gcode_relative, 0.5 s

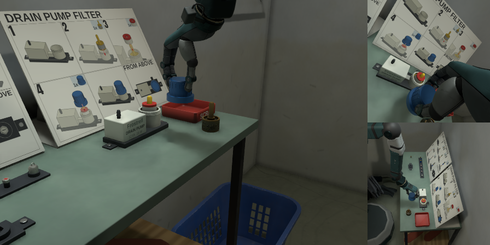R 502 -13 949, 1 0 -100, 100 -7 1, 40, tips 15 19 124, 21 73 125, 4 74 125. Base. Camera -42 487 1122, 68 -65 -33, -68 -73 2

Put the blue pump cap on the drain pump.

G91 G1 X82.6 Y10.4 Z0.8 A0.0 B0.0 C1.6 S25.1
